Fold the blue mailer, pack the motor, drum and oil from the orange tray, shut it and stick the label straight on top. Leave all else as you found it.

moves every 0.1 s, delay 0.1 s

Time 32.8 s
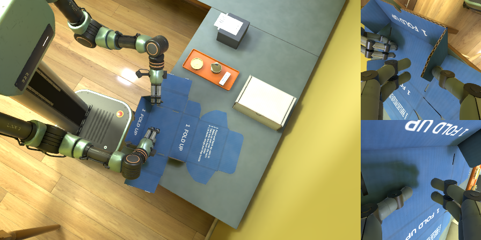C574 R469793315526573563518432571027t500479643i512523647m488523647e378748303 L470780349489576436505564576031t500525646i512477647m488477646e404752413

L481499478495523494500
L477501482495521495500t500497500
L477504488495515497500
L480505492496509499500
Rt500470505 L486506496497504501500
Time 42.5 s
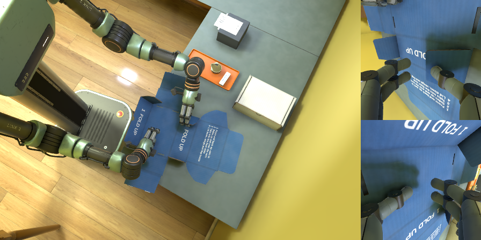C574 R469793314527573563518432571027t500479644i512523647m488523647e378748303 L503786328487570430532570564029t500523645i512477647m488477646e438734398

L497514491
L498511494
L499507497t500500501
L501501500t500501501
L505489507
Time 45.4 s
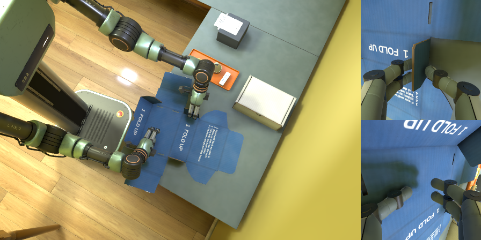C574 R469793315527573563518432571028t500478644i512523647m488523647e378748303 L512790340487591460529542586011t500513645i512487647m488485646e448722393

Lt500495500i500505500m500504500
Lt500495500i500505500m500504500
Lt500495500i500505500m500504500
Lt500500499i500501500m500504501
Lt500501499m500504500
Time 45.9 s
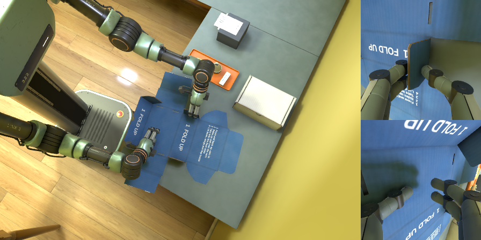C574 R469793314527573563518432571027t500479644i512523647m488523647e378748303 L512790340487591460529542586002t500509646i512491648m488490647e448722393

Lt500497499i500504499m500501500
Lt500488496i500509497m500505497
Lt500481492i500514494m500510495
Lt500479489i500517492m500514493
Li500517491
Rt500470504 Li500518491m500514493
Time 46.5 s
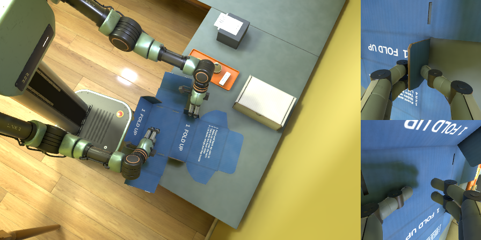C574 R469793314526573563518432571027t500479644i512523647m488523647e378748303 L512790340487591460529542586000t500507645i512492647m488492646e448722393

hold
hold
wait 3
L498498499499500498500
L495495500498500496500
L491492501498500493500
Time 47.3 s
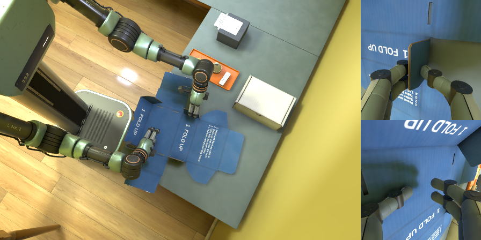C574 R469793314526573563518432571027t500479644i512523647m488523647e378748303 L511789340489591459530542586000t500507645i512492647m488492646e445726394

L488490502497500491500
Rt500470503 L483490503496500490500
L479491504496500489500
L476493505496501488500
L475496504495501487500
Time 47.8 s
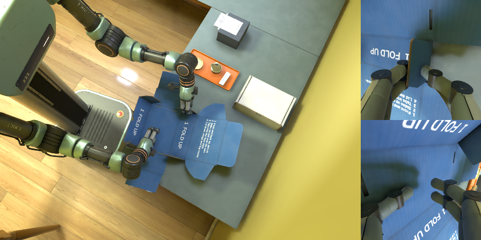C574 R468794315526573563518432571027t500479643i512523647m488523647e378748303 L504785343509588454539540583000t500508645i512492648m488492646e425743399

L474500504495501487500i500519490m500512495
Rt500470504 L474505504495501488500
L476510503495501489500
L478514503496501490500i500521488
L482517502497501492500
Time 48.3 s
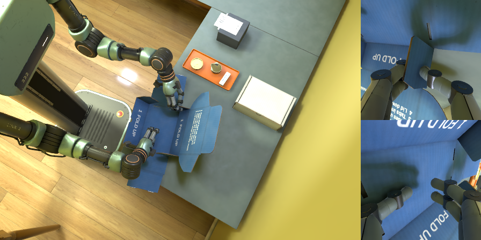C574 R468793315526573563518432571028t500478643i512523647m488523647e378748303 L494785346532578445549536580000t500505643i512490649m488492646e402751404

L486518501499501495500i500519490m500514493
R500511499 L490516500500501499500
Rt500471505
hold
hold
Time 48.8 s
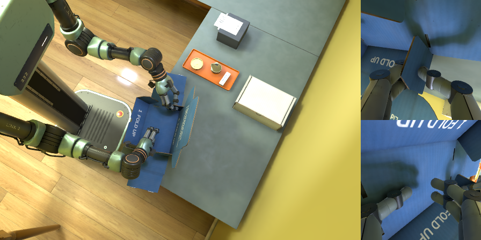C574 R468793315526573563518432571028t500478644i512523647m488523647e378748303 L491787347538574444551534579000t500504642i512489649m488491646e395753406

L494512498501501502500
L491512499500501500500
Rt500471504 L488512499500502498500
L489511499500502498500
Rt500471504 L492509498
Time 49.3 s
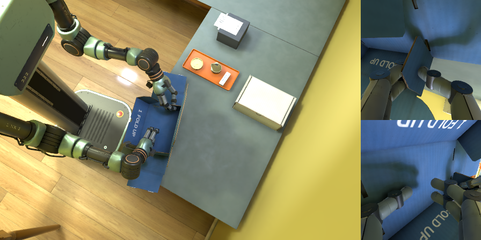C574 R468793315526573563518432571028t500479644i512523647m488523647e378748303 L489788348541571443553532578000t500504642i512489649m488491646e391753406

L495508498500501502500
hold
hold
hold
R500492503500496500500t500464502i500506500m500506500
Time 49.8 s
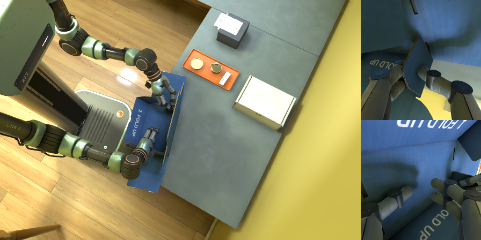C574 R468793315526573563518432571028t500479644i512523647m488523647e378748303 L488788348542570443553532578000t500504643i512489649m488491646e389753407

R499472505500493500500t500454499i500515500m500515500
R497455500502494499500t500450492i500522500m500522500 L497506498
R492444492504497499500t500462489i500526500m500526500
R486444479506499499500t500489499i500528500m500528500
R481457467507501500500t500499504i500528499m500528499
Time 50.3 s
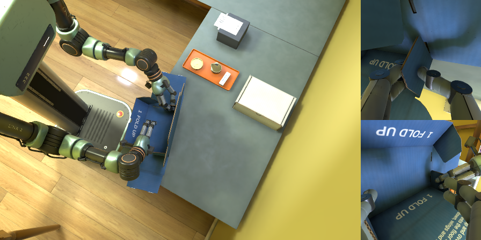C574 R466773313522571567512430570109t500421639i512548647m488548647e380747301 L488788347541570442553533578000t500503642i512489649m488490646e389753406

R481481457510509511500t500498503i500528496m500528496
R483503450512516523500t500492497i500527490m500527490
R486513448513520528500t500481487i500527485m500527485
R487515450513521529500t500479484i500524485m500524485
R491516461513522529500t500484487
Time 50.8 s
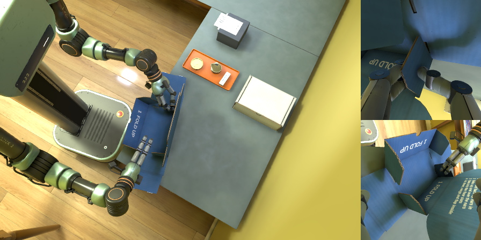C574 R456769286518561577557430543126t500406633i512594634m488594634e373742274 L488788347541570442553532578000t500503642i512489649m488490646e389753406

R496515474512522529500
R500516485512522530500
R503517493512521530500
R506518501513522531500
R508518507512521529500
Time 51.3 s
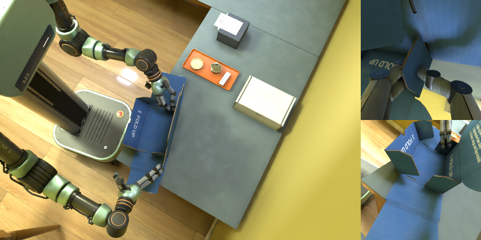C574 R456778279520551584595469497126t500399626i512602629m488602629e377739270 L488788347541570442553532578000t500503642i512489649m488490646e389753406

R509523519510517524500
R510523528506512516500
R506515521503507508500
R502505508501502503500
hold
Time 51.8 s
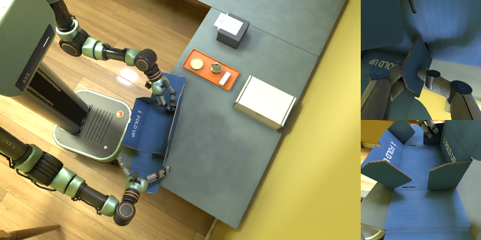C574 R460787287523547585597496476126t500399626i512602629m488602629e380740275 L488788347541570442553533578000t500503642i512489649m488490646e389753406

hold
hold
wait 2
R498499500
hold
Lt500486493i500522489
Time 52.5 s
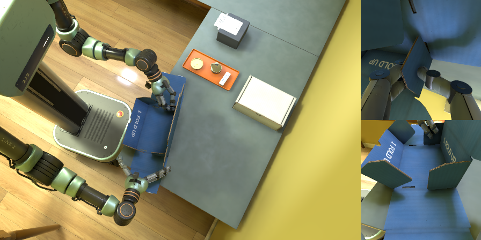C574 R460787287523547585597496476126t500399626i512602629m488602629e380740275 L488788347541570442553533578000t500503642i512489649m488490646e389753406

hold
hold
R502507511
R504513522500501500500
R505515527
R505513525
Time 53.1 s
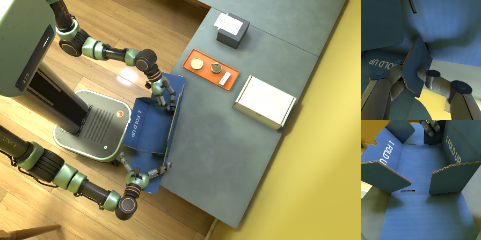C574 R462791295524547585597496475126t500398626i512602629m488602629e380742280 L488788347541570442553533578000t500503642i512489649m488490646e389753406

R505511520
R503507515
R501503508
hold
hold
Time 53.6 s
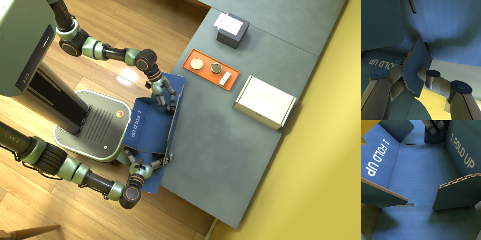C574 R464795301524547585597496475126t500398626i512602629m488602629e382743284 L488788347541570442553533578000t500503642i512489649m488490646e389753406

R501499500500500501500t500504504i500496503m500496503
R502499500500500502500t500512510i500487508m500487508
R502497500501500503500t500512510
R502496500501500504500t500501500i500502498m500489506
R503497500501500505500t500496497m500491506
R504497500501500505500t500495496m500488508
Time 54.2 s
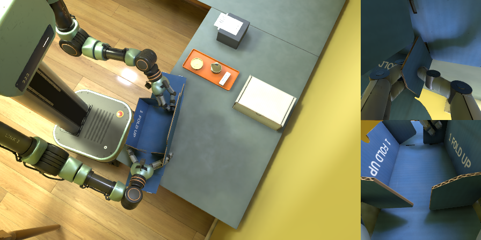C574 R464794301522547586597501475126t500407634i512593634m488589637e384742283 L488788347541570442553533578000t500503642i512489649m488490646e389753406

R504497499501500505500m500489507
R503497500501500504500t500504503i500498501m500501499
Rt500508506i500496503m500503498
R500498501500500501500t500511507i500494504m500502498
R500498501500500501500t500508505m500495502
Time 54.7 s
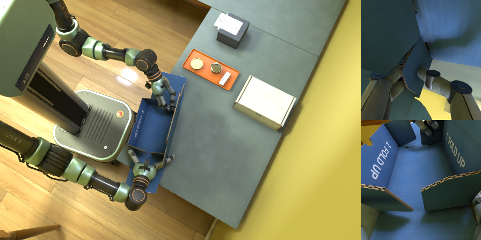C574 R466793300518547587597508476126t500405632i512596633m488584640e388739283 L488788347541570442553533578000t500503642i512489649m488490646e389753406

Rt500508504i500494503m500493503
R501500501t500505503
hold
Rt500504503i500498501m500496502
R500499500 L500499500500500500500
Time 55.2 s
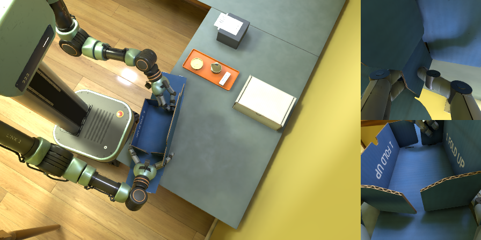C574 R466793300517547587597509476126t500411636i512589636m488580642e389738282 L488788347541570442553533578000t500503642i512489649m488490646e389753406

Rt500505503
R499499501i500498501m500496502 L499501500
hold
Rm500496502
hold
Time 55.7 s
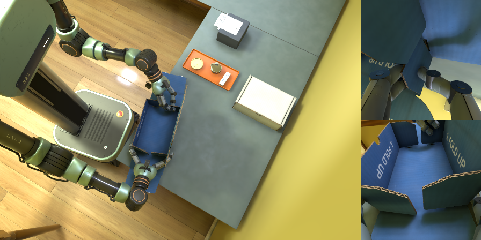C574 R466793300517547587597509476126t500413637i512587637m488580643e388739282 L488788347542570442553532578000t500503642i512489649m488490646e388753406

hold
Rt500503502 L496506501501501502500
R500500502 L494509501501501503500
Rm500496502 L495510501
Rt500503502i500499501m500496502 L496508501501501502500
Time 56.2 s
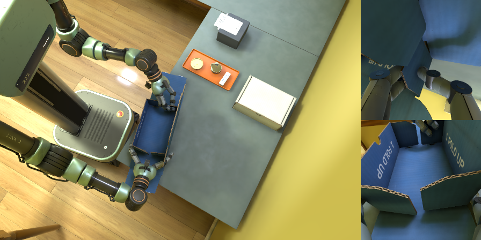C574 R466793300518547587597509476126t500413637i512587637m488579643e389738282 L487788347541571442553533578000t500503642i512489649m488490646e388753407

R500499502m500496502
Rt500504502i500499501
Rt500504503i500498501m500496502
hold
Rm500495502
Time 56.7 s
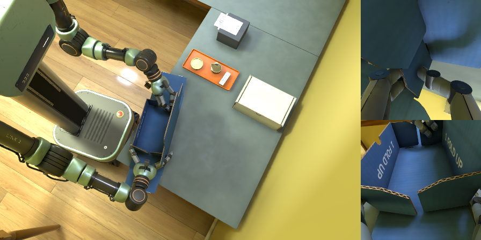C574 R466793300518547587597509476126t500414638i512586639m488578644e389739282 L487789347541571442553533578000t500502642i512489649m488490646e388753407

Rt500505503i500498501m500494503
R500500502m500493503
Ri500498501
Ri500498501m500493503
hold
Rt500505503
hold
Ri500499501 Lt500489495i500518491m500513494
Rt500506503m500493503 Lt500496498i500507497m500505498
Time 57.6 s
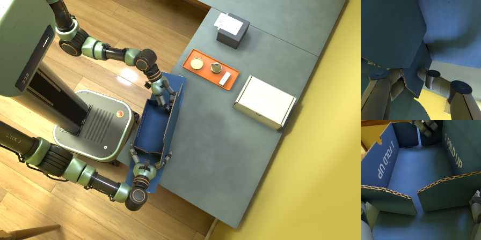C574 R466793300518547587597509476126t500414639i512582640m488577644e389739282 L487789347541571442553533578000t500503642i512489649m488490646e388753407

Rm500492504 Lt500501500i500499500m500499500
Ri500499501 Lt500502500i500498500m500498500
Lt500504501i500498500m500497500
Rt500506503m500491503 Lt500505500i500497499m500497499
Ri500499501m500491504 Lt500515502i500489498m500490500
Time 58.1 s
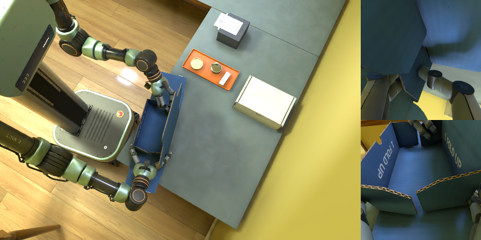C574 R466793300518547587597509475126t500415639i512581641m488578644e388739283 L487790347539572443553533578004t500506642i512485649m488487646e388753407

Rm500490504 Lt500526502i500483497m500482500
Lt500529502i500478498m500476500
Ri500497501 Lt500529501i500476499m500473500
Lt500527501i500474500m500472500
Lt500522501i500476500m500475500
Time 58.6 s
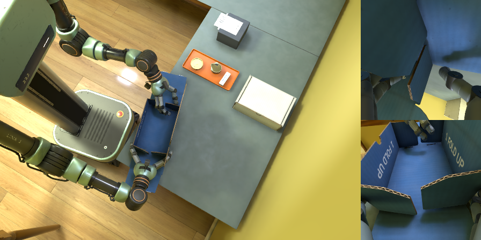C574 R466793300518547587597509475126t500414639i512581642m488578644e388739283 L487790347539572443553533578073t500545645i512455647m488455647e389753407

Lt500516500m500485499
Lt500510500
Rt500506503i500497502m500490504 Lm500498500
Lt500502500
hold
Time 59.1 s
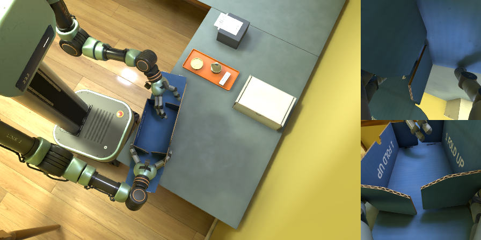C574 R466793300518547587597509475126t500414639i512581642m488578644e388739283 L487790347539572443553533578105t500562646i512440647m488440647e389753407

Ri500495502m500491504
L499496502
L494480511499500503500
L488462523498501508500
R499500504 L487459531495502517500
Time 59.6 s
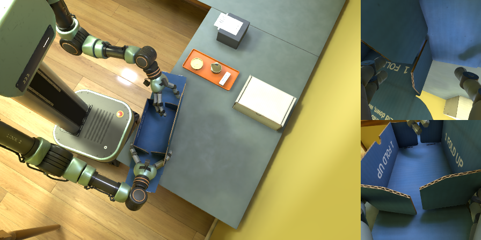C574 R466793300518547587596509475126t500414639i512579642m488578645e388739283 L484782352535573442552537577105t500561646i512440647m488440647e389754411

R500500506 L490466536493503526500
R501500509 L496476543492503529500
R502500512 L501485548492503528500
R501500511 L507497553493502522500
R500500508 L513509555494502515500
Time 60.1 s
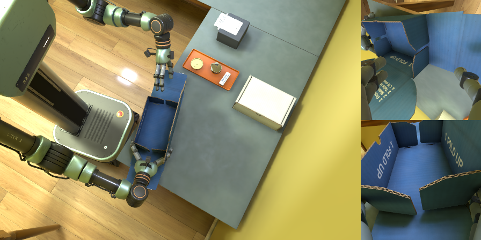C574 R467793304518547587596509475126t500414638i512579642m488578645e388740284 L482771372500574433533564570105t500561646i512440647m488440647e410749439

R499500505 L512525545496501510500
L508536530497500506500
L503528514
hold
Ri500498501m500492502 L499501499
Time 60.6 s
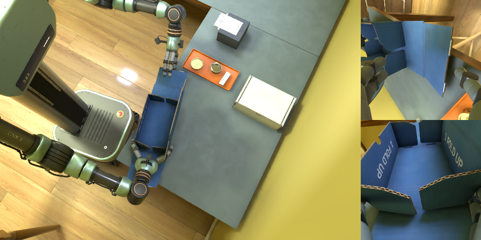C574 R468793306518547587597509475126t500414638i512579642m488578645e388740286 L487784389489569428524572566105t500562646i512440647m488440647e417742453

hold
hold
L498502497500501500500
L496505493
L494503486499501500500
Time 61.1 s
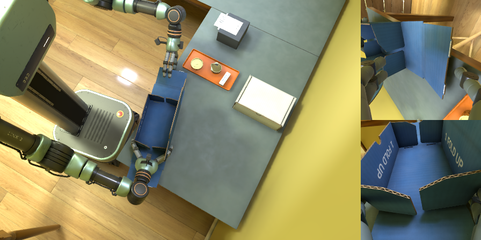C574 R468793306518547587597509476126t500414638i512579642m488577644e388740286 L486785388489569429525571565105t500562646i512440647m488440647e416743451

L493496478498501501500
L494481476496501501500
L494465477494500501500
L493459476493500502500
Ri500497501m500494503 L492459472492501502500
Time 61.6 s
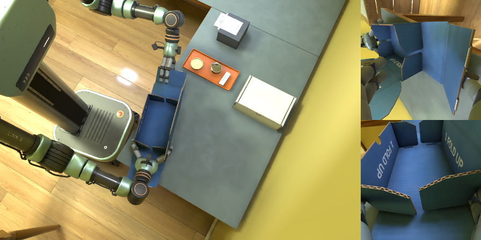C574 R468793306518547587597509476126t500414638i512579642m488577644e388740286 L483776377487564424524576560106t500563645i512440647m488440647e416744447

L492464468491501502500
L491470466490501502500t500498500
L491480467490501503500t500497500
L493490474490501503500
L500504505489502503500
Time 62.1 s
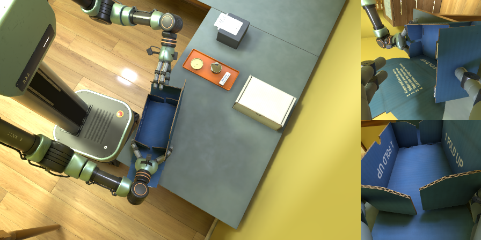C574 R468793306518547587597509476126t500414638i512579642m488578644e388740286 L479760359482549414521587545104t500561645i512440647m488440647e416747437

L508518540487502503500
L511530550486501503500
L508537539486501503500
L502537514488501503500t500501501
L497531492492500502500
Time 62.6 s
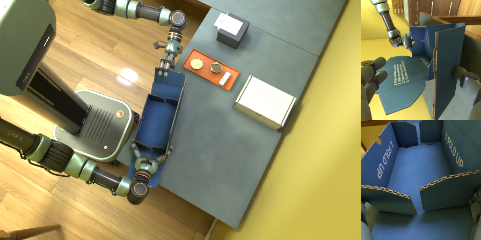C574 R468793306518547587597509475126t500414638i512579642m488578644e388740286 L483774376477526406516596523104t500561645i512440647m488440647e419744445

L494516481495500501500t500501500
L494500480497500500500
L495488482498500500500
L495481483
L495481482498500500500
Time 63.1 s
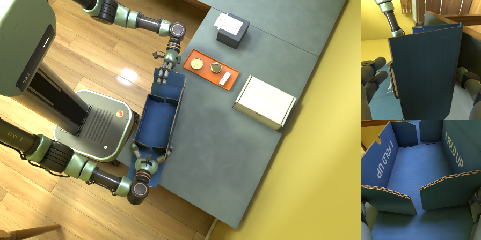C574 R468793306518547587597509476126t500414638i512579642m488578644e388740286 L480774366477520405514597517106t500563645i512440647m488440647e417747438

L495484480497500501500t500498500
L495490482
L495494484
L496497490t500498501
hold
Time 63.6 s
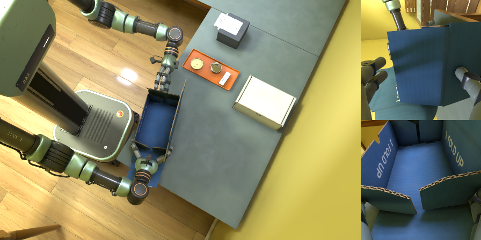C574 R468793305518547587597509476126t500414638i512579642m488578644e388740286 L478770358477518404514598515106t500562645i512440647m488440647e415748434

L499499499t500497501
hold
Rt500508504i500496502 L499500499t500495501i500503500m500503500
Rt500512506i500492504m500490504 L499504499501500499500t500488500i500511500m500511500
Ri500491504 L499509498504500499500i500512500m500511500
Rt500512506 L498512496509500498500t500491500i500512500m500511500
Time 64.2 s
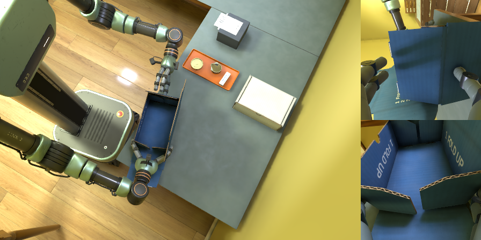C574 R468793305518547587597509476126t500415639i512578643m488577645e388740286 L478771357477519405514598516093t500556646i512446647m488446647e415748433

Rt500516508i500489505m500486505 L498513494513499497500t500494500i500512500m500512500
Ri500491504m500486505 L498512493518498496500t500495500i500505500m500505500
L497510492521498495500t500495500i500505500m500505500
L498509492524498494500t500493500i500504500m500503500
L498509492526497493500t500499500i500505500m500505500
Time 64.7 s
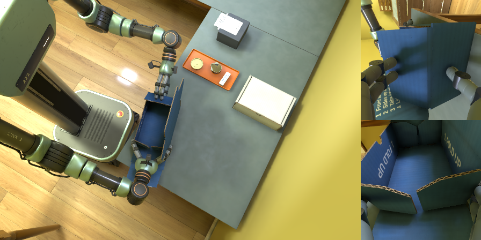C574 R467793305518547587597509476126t500415640i512575645m488576645e388740285 L477778354482549415521587545073t500547646i512455647m488457647e412750428

L499509492526497493500t500499500i500506500m500505500
L499510492525497494500t500498500i500509500m500507500
L499511492524497494500t500496500i500508500
Ri500490504 L498512493521498495500t500495500i500507500m500506500
L498508496513499497500t500498500i500497500m500495500
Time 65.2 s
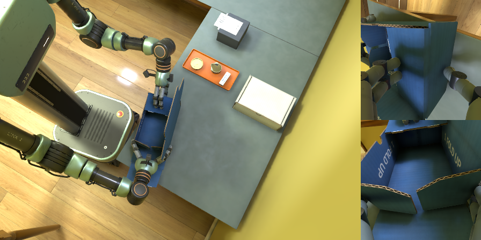C574 R467793305518547587597509476126t500415640i512575645m488576645e388740286 L477784351494583444527556579062t500542646i512463646m488465647e407751408

Li500495500m500493500
Li500494500m500491500
Rt500515507i500489504 Li500496500m500497500
hold
R499499500 L499499500m500501500
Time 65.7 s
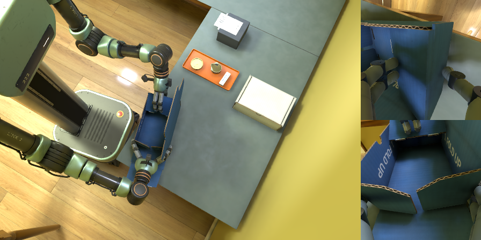C574 R467793305518547587597509476126t500415640i512575645m488576645e388740286 L477786350496587450527549583067t500542646i512458646m488458647e406751406

Li500500501
Li500501501m500501500
hold
Li500502500
Li500502500
L501499500i500503500
R499500501 L501498500501499499500
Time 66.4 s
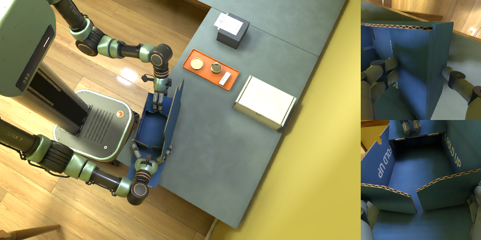C574 R467793305518547587597509476126t500415640i512575645m488576645e388740286 L477786350496587450527549583066t500542646i512458647m488459647e406751406

hold
Li500503500
Li500503499
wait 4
L499499501
hold
Li500502500
hold
hold
L499503501502500501500t500495500i500501500m500505500
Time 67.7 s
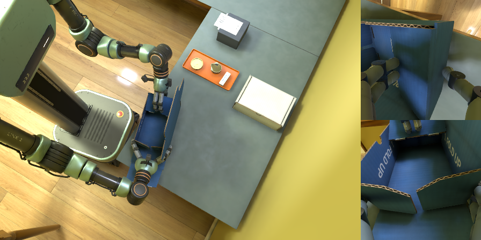C574 R467793305518547587597509475126t500415640i512575645m488576645e388740286 L477786350497587451527548584065t500542646i512460646m488459647e405751405

L500510500507500503500
L501513501508500503500t500495500m500505500
L501513502507500501500t500495499i500505500
L500511503505500499500
L501509504503500499500t500495499i500506500m500505499
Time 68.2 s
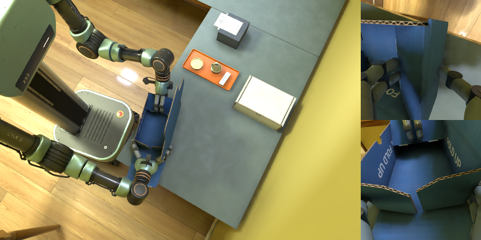C574 R467793305518547587597509475126t500415640i512575645m488576645e388740286 L478791351494592460525540588056t500535645i512462646m488463647e407750401

L501506506t500496500i500506500m500506499
L501503506501499500500t500495500i500506500m500506499
L501501506t500495500i500506500m500507500
Lt500494499i500507499m500507499
Lt500493499i500508499m500508499
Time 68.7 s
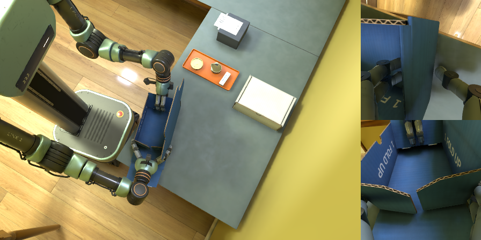C574 R467793305518547587597509475126t500415640i512575645m488576645e388740286 L478794353495593463525537589044t500529645i512467646m488468646e407750403

Lt500493499i500509499m500509499
R499499501 Lt500493499i500509499m500509499
Lt500493498i500509498m500509498
Lt500492498i500509498m500510498
L499499501t500491497i500510498m500510498
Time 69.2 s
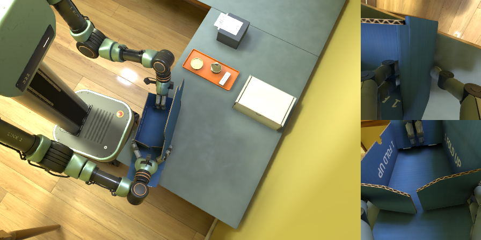C574 R467793306518547587597509475126t500415640i512575645m488576645e388740286 L478794353495593463525537589031t500522644i512474646m488474646e407750403

R499499500 Lt500490497i500510498m500510498
Lt500489497i500510498m500511498
Lt500488496i500510497m500511497
L500499501t500487496i500511497m500512497
L501500502t500486496i500512497m500513497
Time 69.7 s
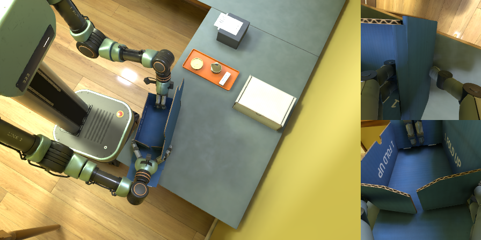C574 R467793305518547587597509475126t500415640i512575645m488576645e388740286 L478794353495593463525537589026t500520644i512476646m488477646e407750403

L501500504
L501500505t500486495i500514496m500515496
Lt500485494i500516495m500517494
hold
Lt500485494i500517495m500518494
